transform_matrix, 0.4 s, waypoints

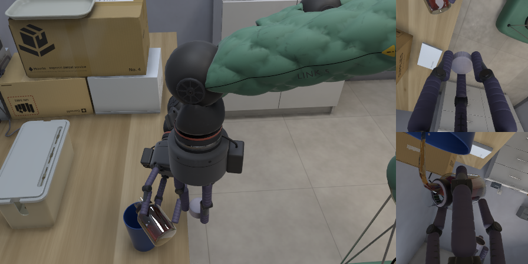R 759 44 152, 26 87 -42, -66 -16 -73, 59. L 684 121 272, -1 0 -100, -67 -74 0, 31. Camera 710 480 733, -5 -76 -65, -100 7 0
right matrix: 0.703 -0.662 0.258 0.759 -0.467 -0.156 0.870 0.044 -0.536 -0.733 -0.419 0.152; gripper: 0.059
left matrix: 0.743 -0.669 -0.007 0.684 -0.669 -0.743 0.001 0.121 -0.006 0.004 -1.000 0.272; gripper: 0.031

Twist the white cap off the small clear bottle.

right matrix: 0.576 -0.774 0.262 0.761 -0.463 -0.045 0.885 0.047 -0.674 -0.631 -0.384 0.150; gripper: 0.050
left gripper: 0.000
